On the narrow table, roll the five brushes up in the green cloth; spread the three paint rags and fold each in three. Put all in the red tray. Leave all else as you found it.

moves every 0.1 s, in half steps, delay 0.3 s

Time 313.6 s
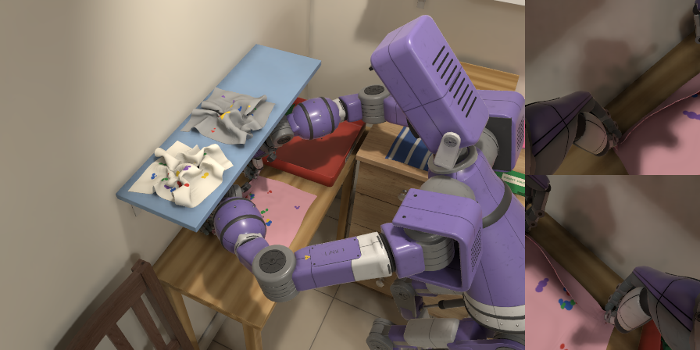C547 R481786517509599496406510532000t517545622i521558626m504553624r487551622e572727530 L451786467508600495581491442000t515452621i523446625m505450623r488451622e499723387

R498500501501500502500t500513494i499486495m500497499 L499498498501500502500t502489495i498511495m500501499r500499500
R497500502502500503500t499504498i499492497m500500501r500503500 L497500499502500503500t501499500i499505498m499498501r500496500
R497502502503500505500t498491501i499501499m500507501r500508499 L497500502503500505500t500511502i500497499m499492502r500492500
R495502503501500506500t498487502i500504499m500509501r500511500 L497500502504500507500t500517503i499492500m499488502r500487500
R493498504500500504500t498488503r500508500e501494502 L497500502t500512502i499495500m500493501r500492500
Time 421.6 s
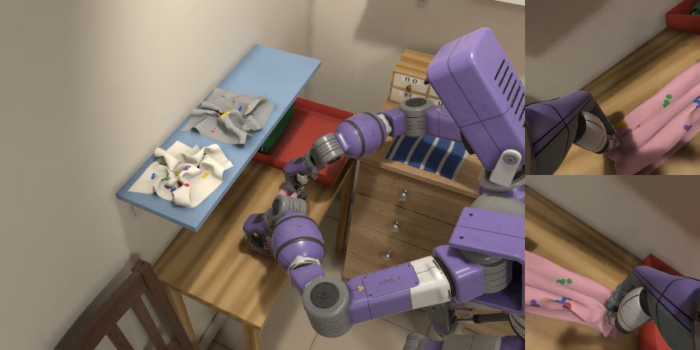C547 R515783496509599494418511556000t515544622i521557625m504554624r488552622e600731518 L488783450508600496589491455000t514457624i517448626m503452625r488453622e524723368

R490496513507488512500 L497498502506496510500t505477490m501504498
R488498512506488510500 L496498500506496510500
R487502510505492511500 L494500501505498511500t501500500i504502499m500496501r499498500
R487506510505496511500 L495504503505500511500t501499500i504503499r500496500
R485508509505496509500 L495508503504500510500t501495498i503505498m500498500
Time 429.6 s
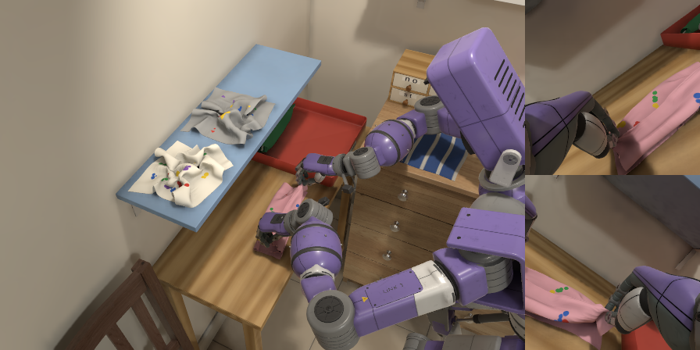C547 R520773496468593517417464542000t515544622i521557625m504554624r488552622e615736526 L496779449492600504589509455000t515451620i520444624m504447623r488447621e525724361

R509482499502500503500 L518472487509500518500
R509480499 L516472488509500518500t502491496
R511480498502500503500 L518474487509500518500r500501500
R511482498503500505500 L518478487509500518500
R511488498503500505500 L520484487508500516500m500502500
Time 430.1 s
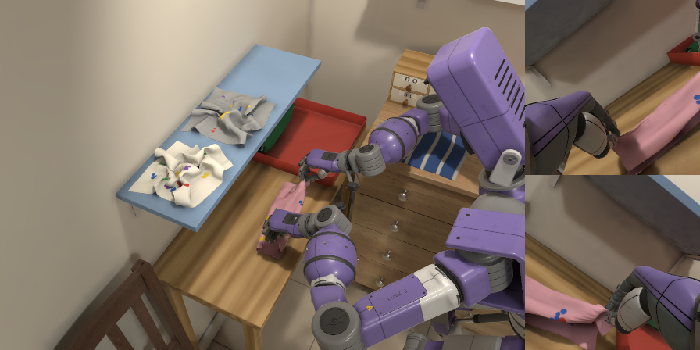C547 R522768495464591518419459542000t515544622i521557625m504554624r488552622e616735527 L499770446474595514585530457000t515451620i521445624m504447623r488447621e527723354

R513496494502500503500 L520492487505500511500
R516504492502500503500 L520500487504500507500
R518508491502500503500 L520506487t502490496m500502499
R518510491502500503500e508504502 L521508489502500503500t500510505i499500501m500499502r500502500
L512504493t500507505i499502501m500502502r500501500
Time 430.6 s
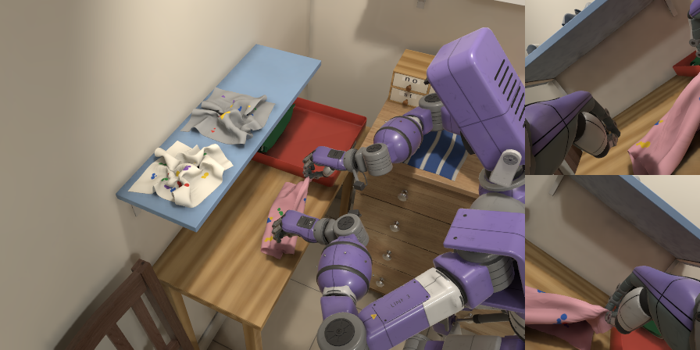C547 R524764495460590520420456541000t515544622i521557625m504554624r488552622e618735528 L504766443461590520580544459000t515451620i522444625m504447624r488448621e530725349

R503502498 Lt500505503i500504500
Li500505500m500501500
Lt501491497i500506498m500503498
Lt502482493i499511495m500506497
Lt502485494i499509496m500505498
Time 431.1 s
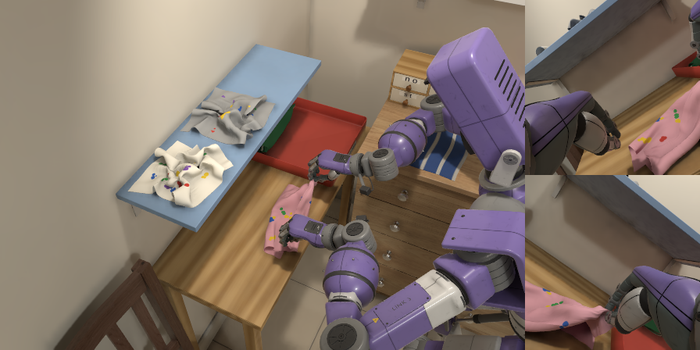C547 R528766493458588521421453540000t515544622i521557625m504554624r488552622e620736528 L507766441458588522579547460000t515458624i521446626m504448626r488449621e531726346

Lt501493498i499505498m501502499
L497506507497500495500t501496499i499503499m501500500r500499500
L495514515494500487500t501500499i500502499m500499500
L494520520491500482500t500508500i501495500m500493500r500493500
L492520521490500483500t500506500i501497500m500497500r500497500
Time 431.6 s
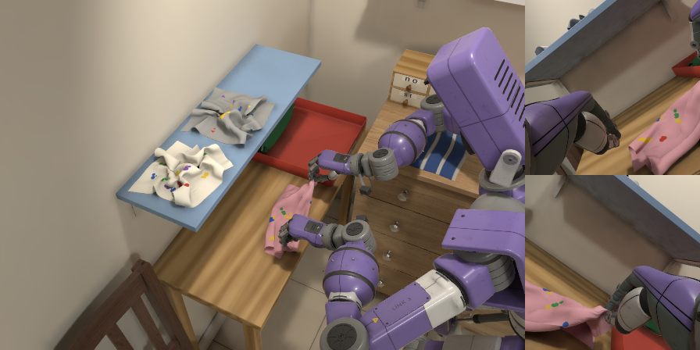C547 R528766493459588521421453540000t515544622i521557625m504554624r488552622e620736528 L507767441459589521579546460000t514456624i521447626m504450625r488449621e531726346

L491518520490500483500t500508500i500495500m500494500r500494500
L493520519491500482500t500503500i500499500m500498500r500498500
L493520519491500482500t501507501i499494500m500493500r500493500
L493520519491500482500t501502501i500498500m500497500r500497500
L494520518491500482500t500506500i500494500m500494500r500494500
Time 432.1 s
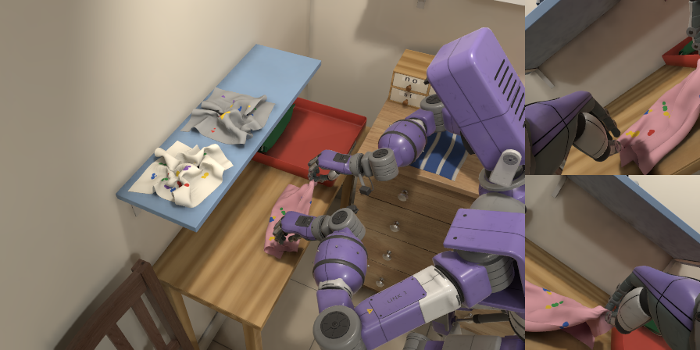C547 R528766493459588521421453540000t515544622i521557625m504554624r488552622e619736528 L506772446474596513585529456006t514464624i521442625m504443625r488443621e529726353

L494522518492500484500t500501500i500499500m500499500r500499500
L496522517491500485500t500505500i500496500m500495500r500495500e491496527
L496522517491500485500t500501500i500499500m500499500r500499500
L495520515492500484500t500504500i500496500m500496500r500496500
L496520512492500484500
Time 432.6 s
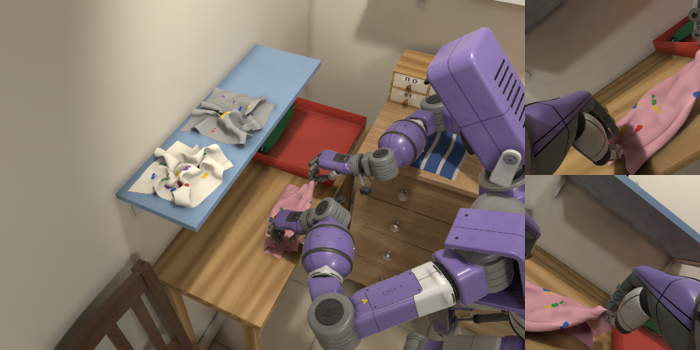C547 R528766493459588521421453540000t515544622i521557625m504554624r488552622e619736528 L505779451490599505588511455017t515469624i521437625m504437625r488437621e526727360

L498516508495500489500
L499512503
L500512500
L500512500
L500510500
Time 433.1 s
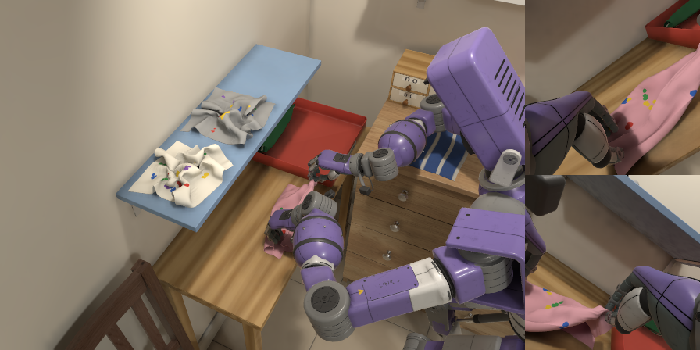C547 R528766493459588521421453540000t515544622i521557625m504554624r488552622e619736528 L505783454503600499589497454025t515473624i521433625m504433625r488432621e525727367

L500510500
hold
L502502499
hold
hold
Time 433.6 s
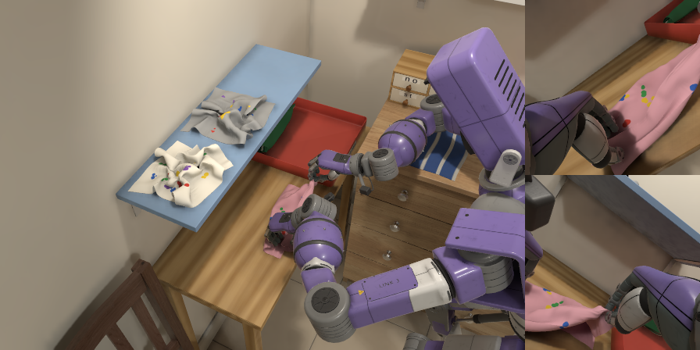C547 R528766493459588521421453540000t515544622i521557625m504554624r488552622e619736528 L505787454503600499589496454026t515473624i521433625m504433625r488432621e525728367

Lt500498500i500501500m500501500r500501500
L502500499t501495499i500503499r500506500
Lt501486497i499508498m500503499
L502502499t502480494i499511497m500505498
L502502499t502482493i500510497m500506498
L502500499t501492497i500505499m500504499r500502500
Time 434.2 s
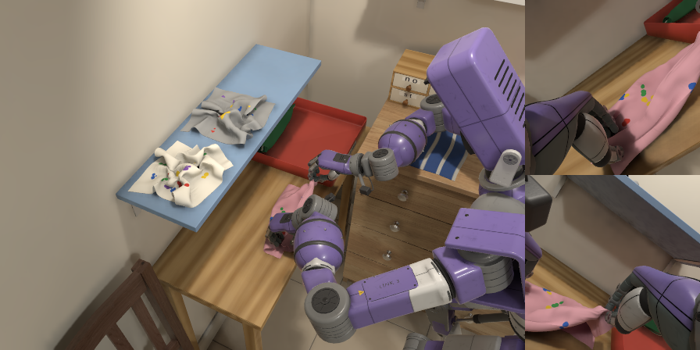C547 R528766493459588521421453540000t515544622i521557625m504554624r488552622e620736528 L505787454503600499589497454023t515471624i521434625m504434625r488434621e525729367

L502500499t501492497i500506498m500503499r500502500
L502500499m500503500r500503500
L503500498t501492497i500507498
Lt501491497i500508498m500502500r500502500
L502500499i499509498m500502500r500502500
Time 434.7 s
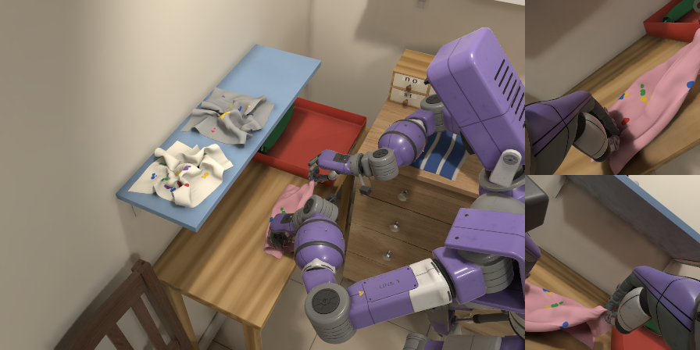C547 R528766493459588521421453540000t515544622i521557625m504554624r488552622e620736528 L505787453503600499589497454000t517455620i521442623m504440623r488440621e525729367

L502500499t501490496i499510497m500502500r500502500
L502500499t501489496m500503500r500503500
Li500511496
Lt501488495
Lt501488495i499512496m500502499r500502500
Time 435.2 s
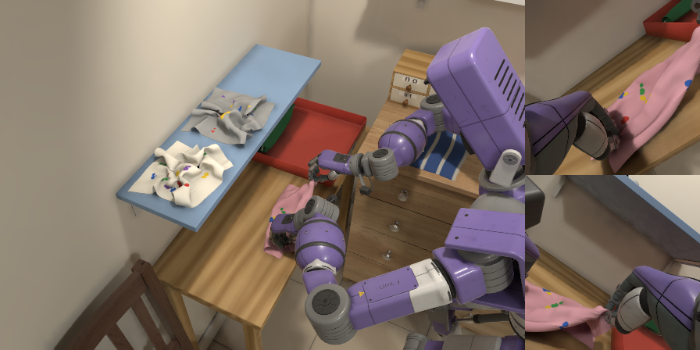C547 R528766493459588521421453540000t515544622i521557625m504554624r488552622e619736528 L506787453503600499589497454000t516455621i521442624m504444623r488443621e525729367

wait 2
Lt501487495i499512496m501502500
Lt501487494
L500498500i499513495r500501500
L502490499501500506500t502486494m500503499
L502480496505500511500
L503478493507500515500r500501500
L501478494507500515500i500514495
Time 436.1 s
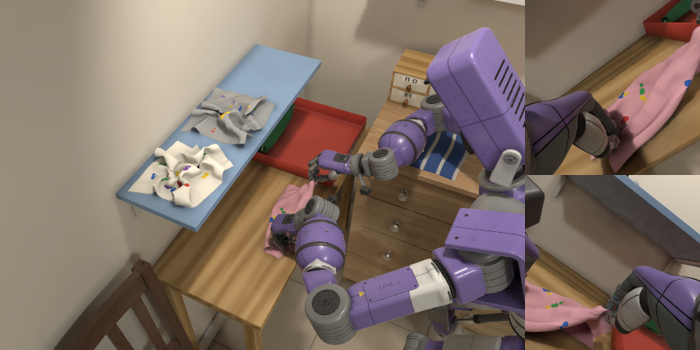C547 R528766493459588521421453540000t515544622i521557625m504554624r488552622e619736528 L506787453503600499589496454000t516455622i520443625m505446623r488447621e525729366

L502478496507500512500e500490488
L502478496507500512500
L503486498t502485493m500503499r500501500
L502496499
hold
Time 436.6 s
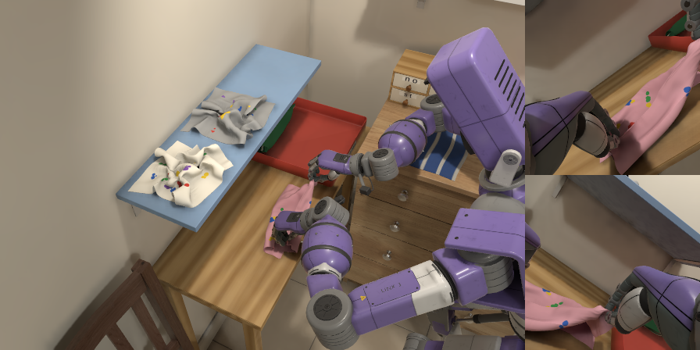C547 R528766493459588521421453540000t515544622i521557625m504554624r488552622e620736528 L506781452491600504589510455000t516455622i521443625m504447623r488448621e526728363

hold
R498498501 L498486497504498507500
R494496501500498500500 L494472494506498513500
R491494501499496498500 L494470494506498513500
R489494502499496498500 L495470496506498513500
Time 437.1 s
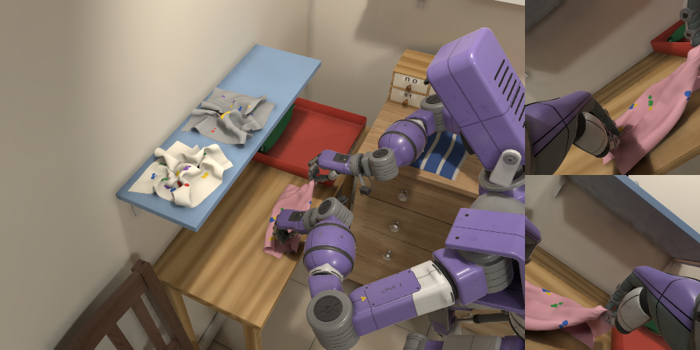C547 R528766493459588521421453540000t515544622i521557625m504554624r488552622e619736528 L506779452487599507588514455000t516455622i521443625m504447624r488449621e526727362

R490492504 L492470495507496515500
R488492503500496500500 L490470495507496515500
R482490504 L488470496506496513500
R475488509500498500500 L483468499506498513500
R469484510500496500500 L479470501506498513500
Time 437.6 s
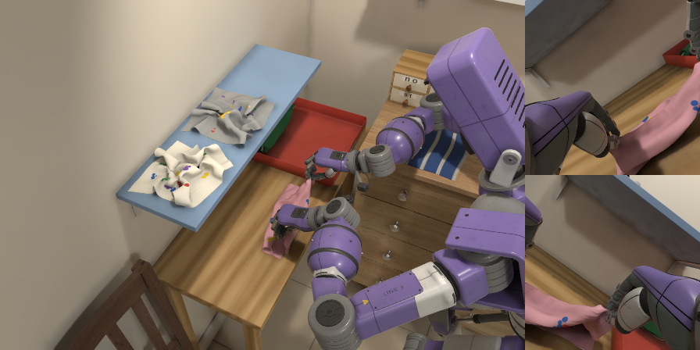C547 R525764494459589520420454538000t515544622i521557625m504554624r488552622e619735529 L504770450474596512586529459000t516455622i521443625m504447624r488449621e526726359

R467482511 L478472499506496513500e498488497
R467484511500498500500 L478472499506496513500
R467484511498496501500 L478474502506498510500
R470486509e486484499 L477480505504498507500
R474488511501498502500 L475486506
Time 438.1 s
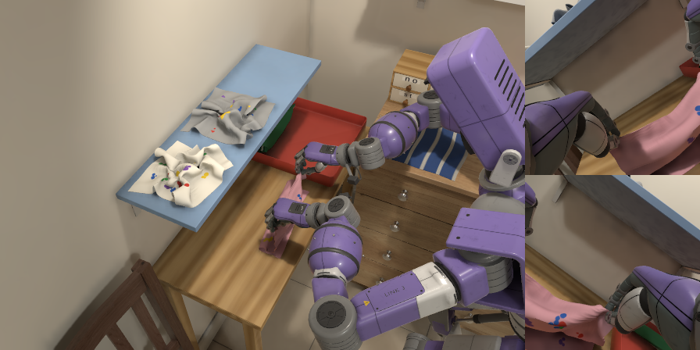C547 R517760496458589519419454536000t515544622i521557625m504554624r488552622e616733528 L498761450462591516583541463000t516455622i521443625m504447624r488449621e526724358

R474490511 L475488508501498502500
R474488511501498502500 L475488508501496502500
R476490510 L475490508
R477490512500498500500 L475490508
R477490512501496502500 L476492510501498502500
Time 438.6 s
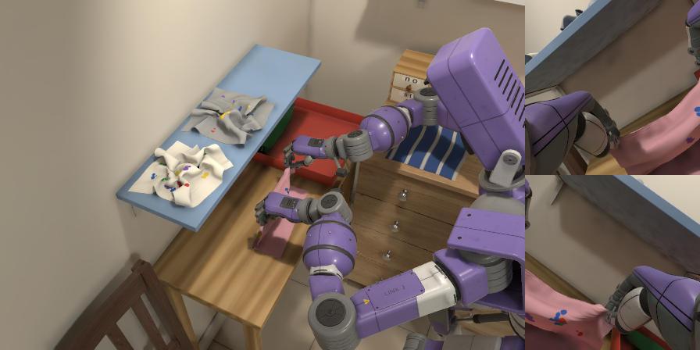C547 R509757499457589518418454534000t515544622i521557625m504554624r488552622e612729528 L491757452457589518582546466000t516455622i521443625m504447624r488449621e526723359

R477490509 L476494510
R487494506 L485496507
hold
hold
hold
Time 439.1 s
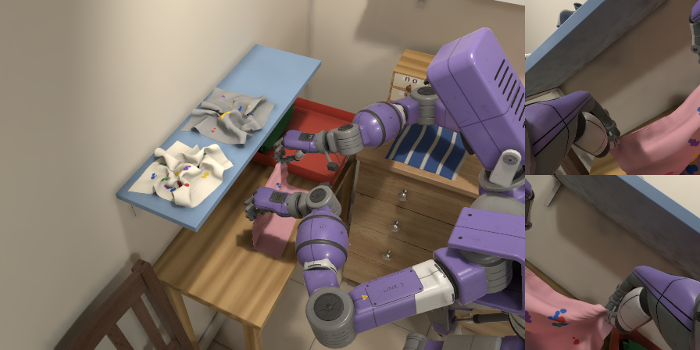C547 R503754502456588517418453532000t515544622i521557625m504554624r488552622e609728526 L485754454456588517582547468000t516455622i521443625m504447624r488449621e525723362

hold
hold
hold
R506490499 L505490497
R511482498499500503500 L509482495499500503500e499486494
R512480497 L512480493
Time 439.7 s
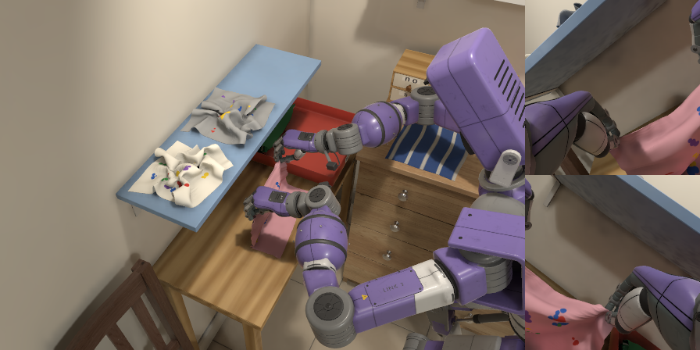C547 R503754502456588517418453532000t515544622i521557625m504554624r488552622e609728526 L485754454456588517582547468000t516455622i521443625m504447624r488449621e525722362

R516484495501500502500 L514484492501500502500
R522492494 L519492488
R525500492e512496509 L526500489
R529506489500502500500 L530504488
R533506489 L530506488500502500500
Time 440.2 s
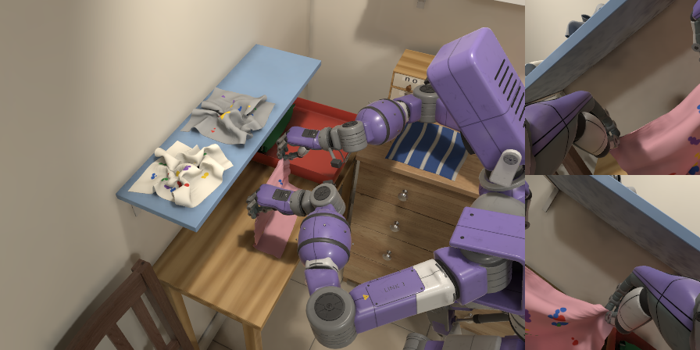C547 R506750501455588517418452532000t515544622i521557625m504554624r488552622e611727528 L487750453455588518581548468000t516455622i521443625m504447624r488449621e525720360

R533506489 L529506487
R532508487500502500500 L532508487
R530510488 L530512488500502500500
R529514489 L530514488
R529518489499502498500e512506504 L530516488e503502493
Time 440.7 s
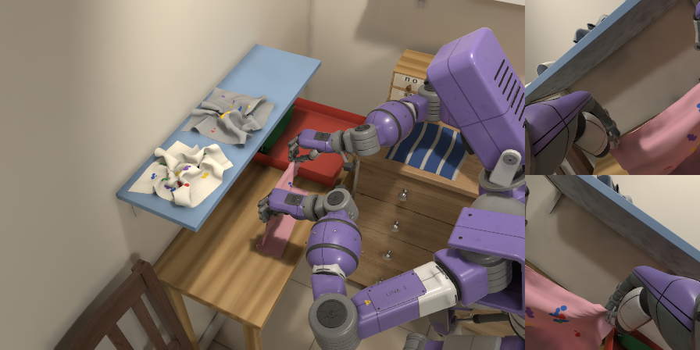C547 R514751498455587518419451532000t515544622i521557625m504554624r488552622e615728530 L495751449455587518581549467000t516455622i521443625m504447624r488449621e526721357

R529518489e511506503 L529518489499502498500
R527516490500502500500e513510502 L526518489
R526520489e512512500 L526520489
R523524491 L521524492
R517528494 L518528496
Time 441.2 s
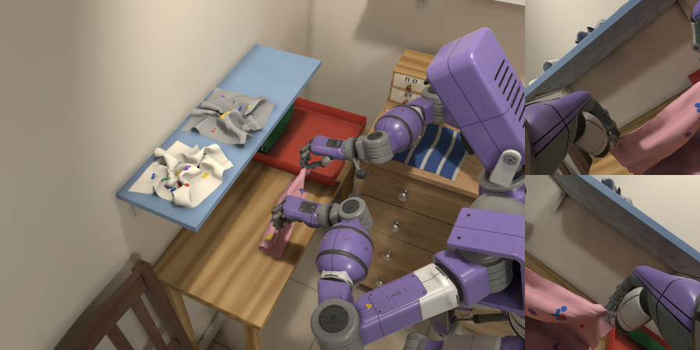C547 R522755495455587519419451534000t515544622i521557625m504554624r488552622e619730531 L503755446455587519581549466000t516454622i521443625m504447624r488449621e527723355

R513528494 L516528495
R511528495 L513528494
R506526499 L505524497
R500520500499500498500 L498520501
R496518500 L495518503499500498500
